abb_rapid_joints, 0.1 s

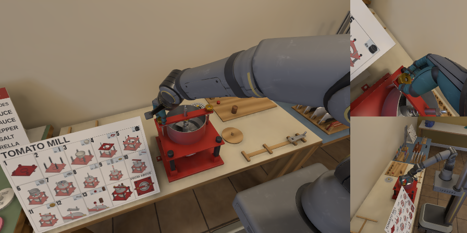R joints -82 30 -48 101 6 25 31, 462 312 1009, 0 1 -100, 99 16 1, 19, tips 12 23 104, 17 56 105, 3 54 105. Torso joints 589. Base. Camera 41 370 1409, 71 -18 -68, -30 -95 -6
MoveAbsJ [-82.0,30.5,-48.2,101.0,5.6,25.1,31.0], vmax, fine, tool0;
g_MoveTo 19.2;
Set_thumb [11.7,23.0,103.9];
Set_index [16.9,55.6,105.1];
Set_middle [2.9,54.0,104.7];
Set_torso [589.1];
Set_base [0.0,0.0,0.0];

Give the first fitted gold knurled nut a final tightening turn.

MoveAbsJ [-86.3,34.0,-53.0,99.3,5.3,28.9,39.4], vmax, fine, tool0;
g_MoveTo 4.8;
Set_thumb [21.5,50.1,92.8];
Set_index [16.6,37.6,98.7];
Set_middle [3.4,47.4,102.4];
